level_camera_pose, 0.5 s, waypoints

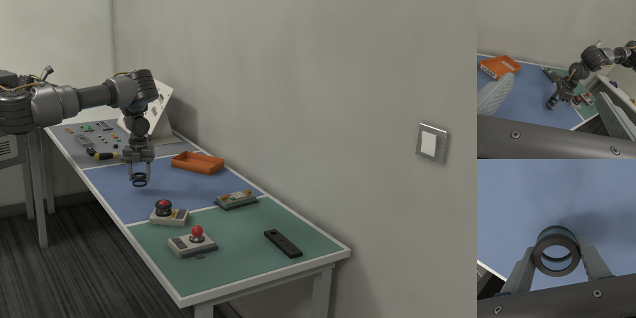R -348 769 1851, 0 100 0, 100 0 -3, 55. L -642 510 2072, 96 7 -26, -22 -35 -91, 110. Base. Camera 826, 1 35 94, 100 -3 0
R413692713500600500600500497055 L340627768596507474478465409110 B500500500

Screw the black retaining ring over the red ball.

R424677695500600500599500511051
